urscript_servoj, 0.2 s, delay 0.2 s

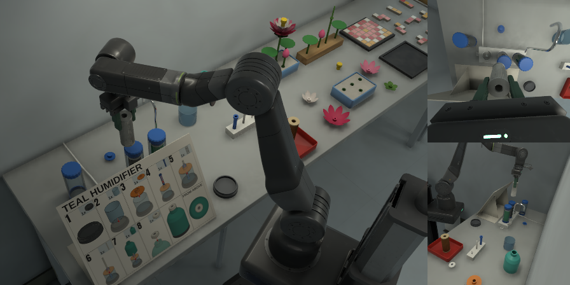R joints -12 33 63 0 84 -157, 607 52 313, 0 0 -100, -18 -98 1, 40. Torso joints 455. Base. Camera -10 719 1251, 30 -59 -75, -86 -51 6
servoj([-0.2151, 0.5743, 1.0979, -0.0039, 1.4732, -2.7474])
rq_move(163)
set_torso([0.455])
set_base([0.000, 0.000, 0.0000])

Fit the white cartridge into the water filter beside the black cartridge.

servoj([-0.2902, 0.6992, 1.1102, 0.0036, 1.3314, -2.7879])
rq_move(185)
